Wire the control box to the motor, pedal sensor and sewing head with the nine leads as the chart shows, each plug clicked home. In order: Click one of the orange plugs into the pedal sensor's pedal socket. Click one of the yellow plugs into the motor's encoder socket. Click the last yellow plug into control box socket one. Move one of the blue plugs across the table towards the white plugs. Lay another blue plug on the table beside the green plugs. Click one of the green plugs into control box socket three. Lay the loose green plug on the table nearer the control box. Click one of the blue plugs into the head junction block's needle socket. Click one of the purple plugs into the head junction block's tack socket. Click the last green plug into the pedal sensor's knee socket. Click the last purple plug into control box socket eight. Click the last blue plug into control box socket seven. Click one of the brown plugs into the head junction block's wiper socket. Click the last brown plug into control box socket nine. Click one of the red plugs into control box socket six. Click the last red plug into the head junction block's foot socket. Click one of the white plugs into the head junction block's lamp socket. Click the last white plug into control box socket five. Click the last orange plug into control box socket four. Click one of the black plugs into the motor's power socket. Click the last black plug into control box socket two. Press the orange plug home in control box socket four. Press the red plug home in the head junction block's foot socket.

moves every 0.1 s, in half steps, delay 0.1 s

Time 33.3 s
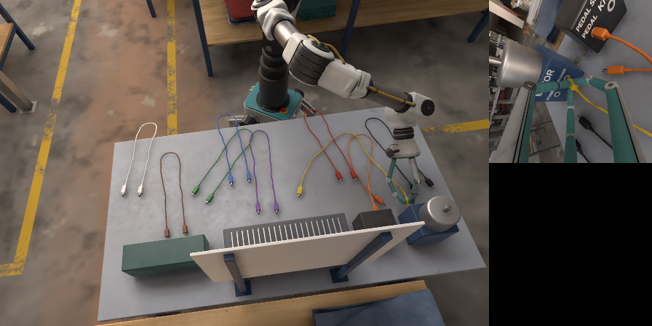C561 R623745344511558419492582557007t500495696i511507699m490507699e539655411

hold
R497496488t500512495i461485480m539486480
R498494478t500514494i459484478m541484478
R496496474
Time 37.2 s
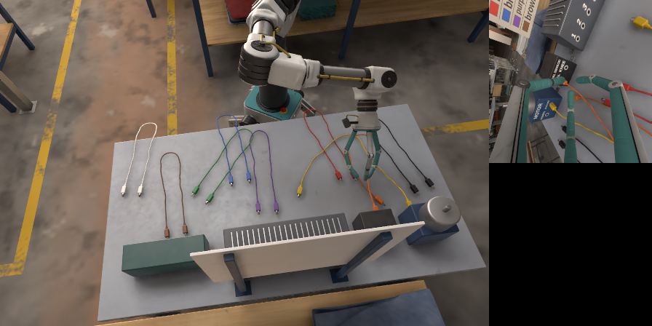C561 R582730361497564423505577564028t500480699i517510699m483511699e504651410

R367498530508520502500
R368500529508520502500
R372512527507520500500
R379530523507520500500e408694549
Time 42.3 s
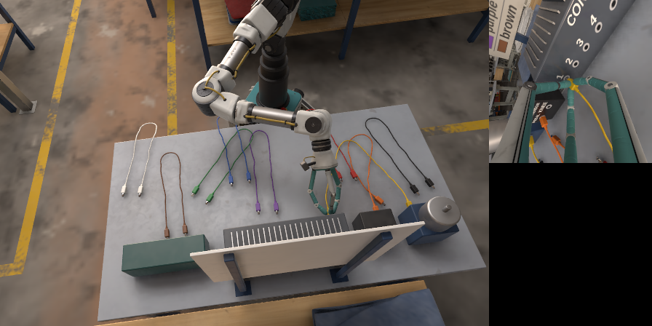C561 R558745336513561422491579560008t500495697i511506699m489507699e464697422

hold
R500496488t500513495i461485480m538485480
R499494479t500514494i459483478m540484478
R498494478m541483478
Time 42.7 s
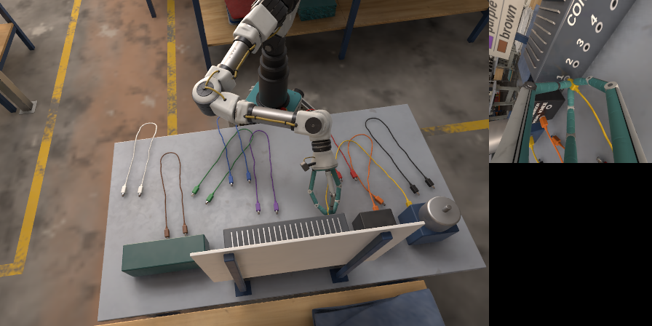C561 R558745335513561422491579560007t500496696i511507699m489507699e464697421

R496494481t500513495i461484480m539485480
R499494482t500512496
R502492483t500511496
R504496486
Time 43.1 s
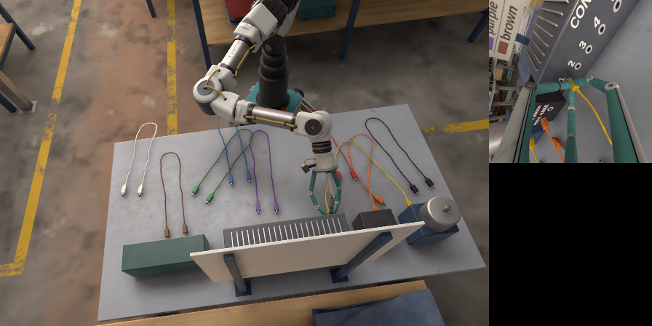C561 R558744334513562422491579561007t500499695i511509699m490509699e464697421

R505498488t500509497
R500498493i460483479
R498498492
Rt500508497m540484479
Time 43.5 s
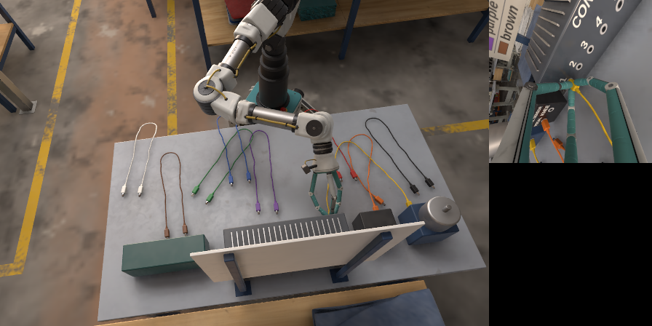C561 R559744333513562422491579561007t500498696i511509699m489509699e465696420

hold
hold
R498498501t500505498i462485481m538486481
R498498508t500503499i472489488m528489488
R498498513t500501500i490497497m510497497
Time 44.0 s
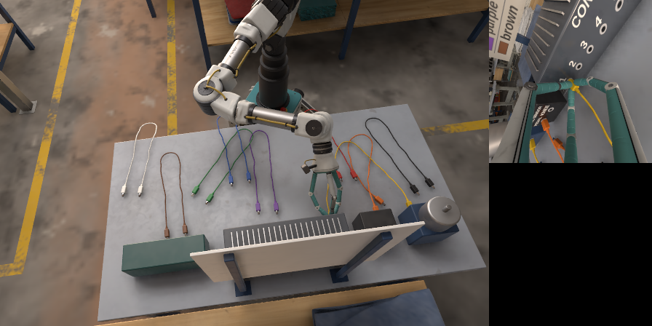C561 R559745334513561422491579561007t500497696i510508699m489508699e465696421

Rt500501499i500501500m500501500
R497496511t500501499i501502500m499502500
R497496511t500500499i501502500m499502500
Rt500499500i501502500m499502500
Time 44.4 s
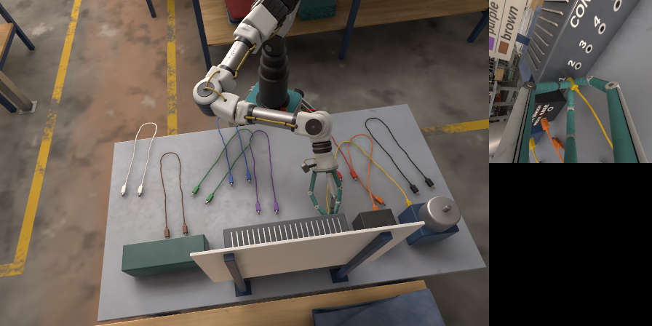C561 R559745334513561422491579560011t500495696i513509699m487508699e464697421

R500496507t500492501i505503500m496504500
R500490507t500486502i505502500m494504500
R499482510t500487503i504501500m495502500
R498466520t500493502i501499500m499499500
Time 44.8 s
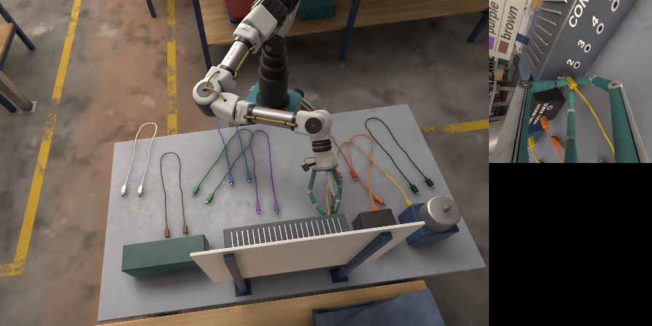C561 R558744335513561422491579560026t500484698i517511699m482513700e464697421

R495450535e491506508
R492436561m502498500e485512514
R490430585e484516516
R487440596t500499500
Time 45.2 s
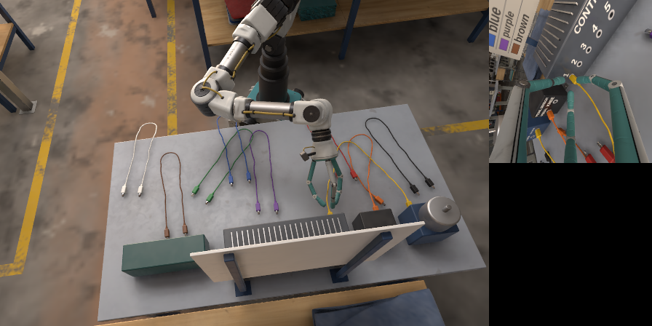C561 R558736342513561422491579560028t500480699i518511699m482511699e462699423

R487454589
R492474561
hold
hold
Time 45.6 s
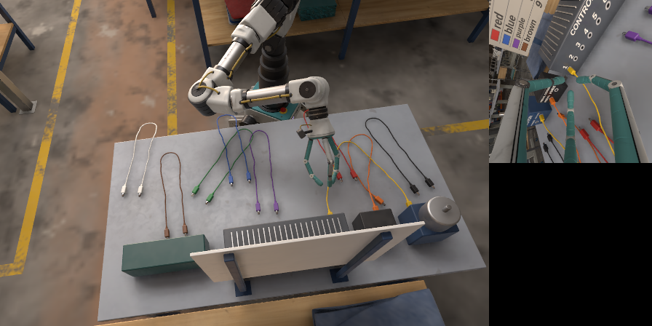C561 R556729356513561422491579560028t500479699i518511699m483510700e460702426

hold
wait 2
Re496492500
R499496503e495480499
Re492472498
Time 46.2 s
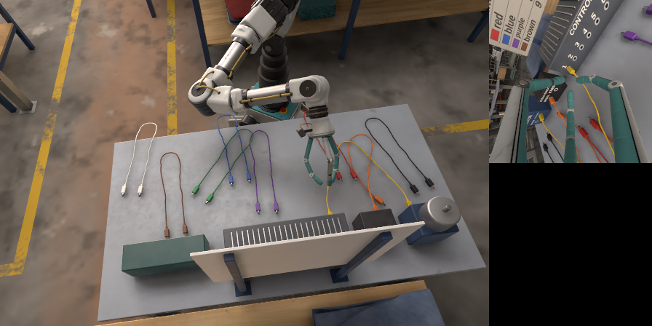C561 R556729356513561422491579560028t500479699i518511699m483510700e460702426

hold
Re493480500
hold
hold
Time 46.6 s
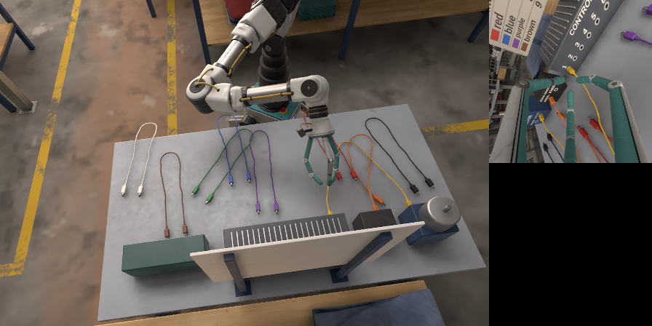C561 R556729356513561422491579560028t500479699i518511699m483510700e459698425

hold
hold
R478498513
R452498526
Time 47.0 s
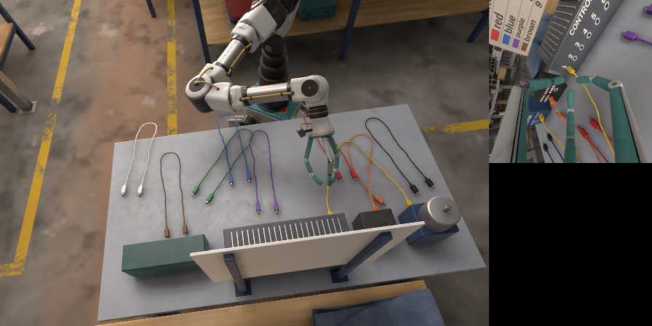C561 R556729356513561422491579560028t500479699i518511699m483510699e459697425

R419498540503500501500
R397498549
R382500556505502501500e424574612
R376500557505502501500e426564623
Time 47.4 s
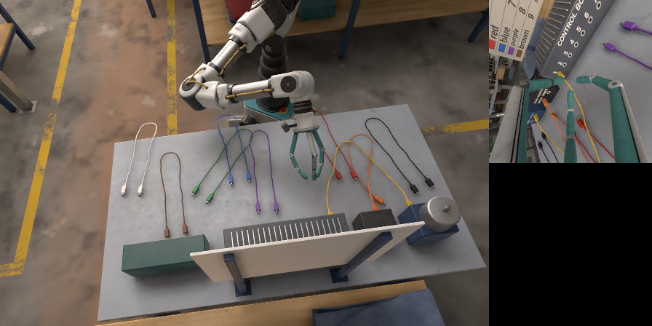C561 R542729362513562423491578561028t500479699i518511699m483510700e450706435

R375500560508502502500e431552627
R375500560508502502500e439550633
R375498560508502502500e446540636
R377500559506502503500e451534642
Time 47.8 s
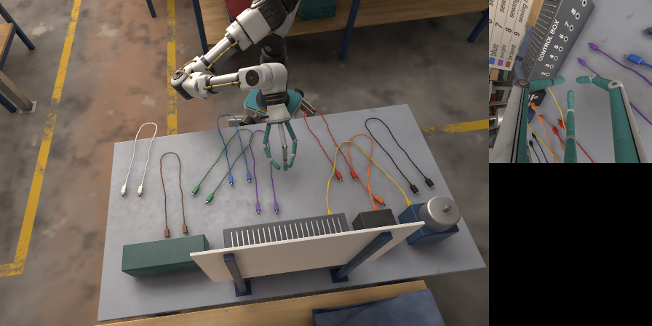C561 R520730372512566426490575565028t500479699i518511699m483510700e438717457

R376510554506502503500e461526646
R383526550505502501500e472522649
R400556536507502500500e487528635
R426582520507502500500e501530608
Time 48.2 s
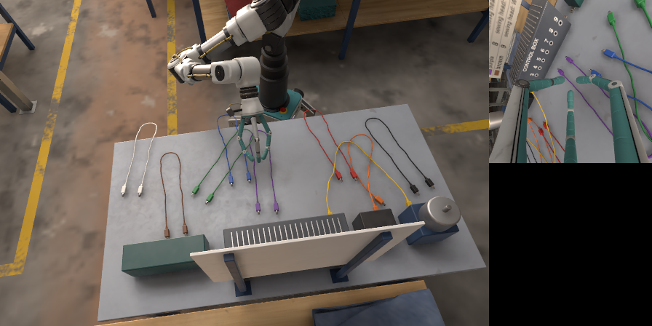C561 R499733382510569428490573568028t500479699i518511699m483510699e431722482

R456588505e510528573
R481576495
R495548496
hold
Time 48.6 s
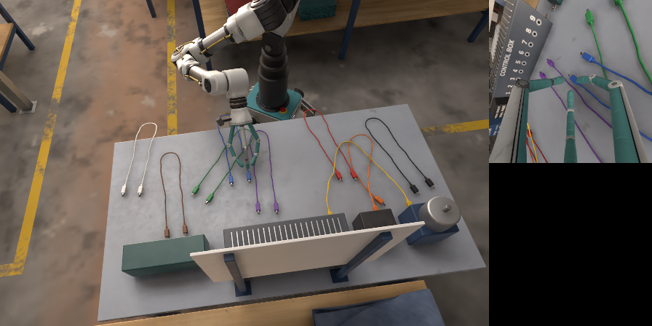C561 R492747382510571430490571570028t500479699i518511699m483510699e431727498

hold
hold
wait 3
R502498499
hold
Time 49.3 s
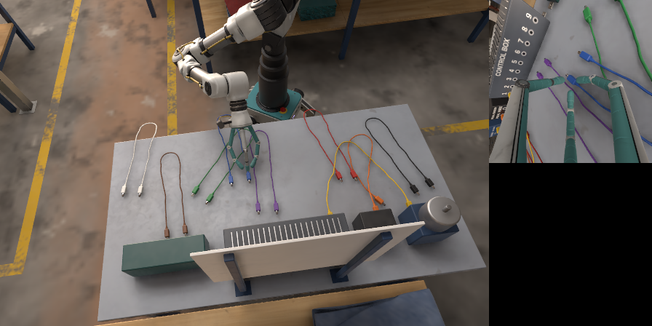C561 R491749382510571430491571570028t500479699i518511699m483510699e432728499

hold
hold
hold
R503510489
R505522476t500502500i498498500m502498500
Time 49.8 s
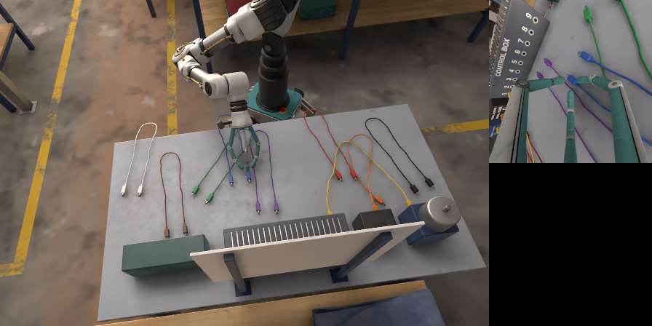C561 R492749382510571430491571570028t500479699i518511699m483510699e432728499

R504534472t500504500i496497500m504497500
R504536479t500504500m504497500
R501524490t500504500i496498500m504498500
Rt500504500i496498500m504498500
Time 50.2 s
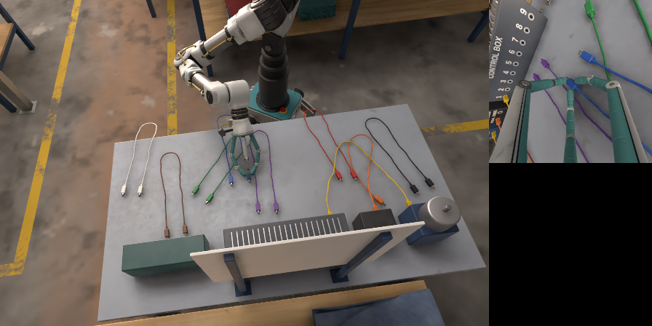C561 R492755377510571430491571570019t500483699i514508699m486508699e433730497

Rt500504500i496498500m505498500
R501500502t500504500i500501500m500501500
Rt500504501
Rt500499500i498500499m502500499
Rt500506497i488495496m512495496
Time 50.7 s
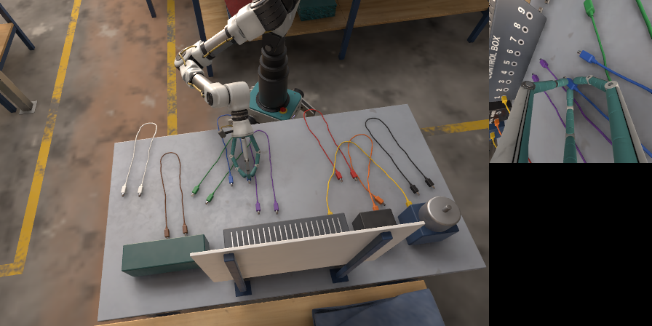C561 R492756377510571430491571570014t500488700i513506699m487506699e434731497

R501496502
R501480502t500507497
R498458504t500507498i487495496m513494496
R487430510498500501500i485494495m515494495
R472412519496500500500t500506498i484493494m516493494
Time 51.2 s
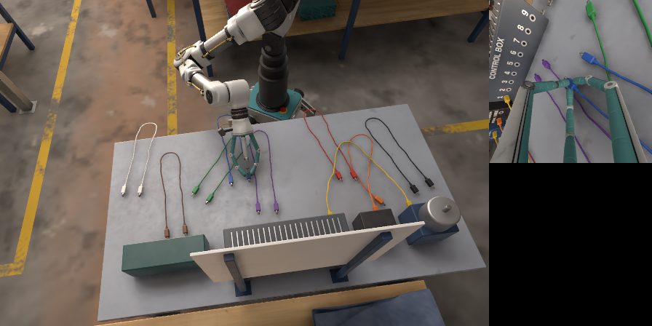C561 R492752377510571430491571570010t500491698i512505699m489505699e433730496

R446416534493500500500t500507498i482493493m518492493
R423434550490500499500t500508497i481492492m519492492e509514583
R404460561490500499500t500509497i480492492m521492492e523528614
R397480565490502499500t500510497i478491491m522491491e532532630
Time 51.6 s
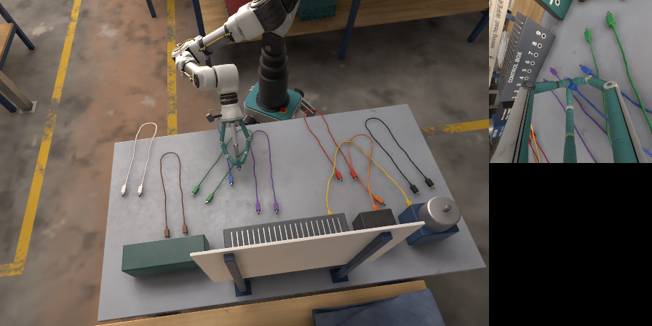C561 R482739383510568427491573567009t500492698i511505699m489504699e431727502

R393494567490502499500t500510496i477490490m524490490
R391502567490502499500t500511496i475490489m525490489
R392512566490502499500t500512495i474489488m527489488
R399528562490502499500i473489488
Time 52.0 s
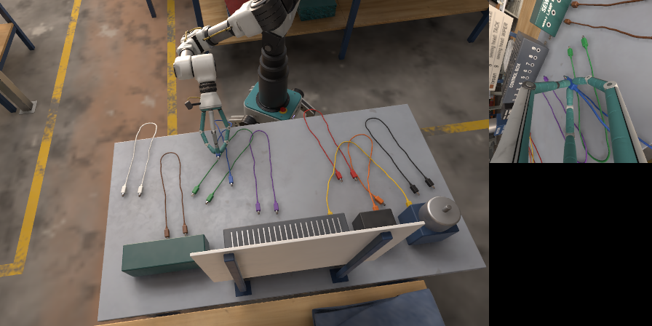C561 R463738394510564423492577563008t500493697i511505699m489504699e437731525

R416554550490502499500m528489488
R437576535491500501500
R463582517
R485570506
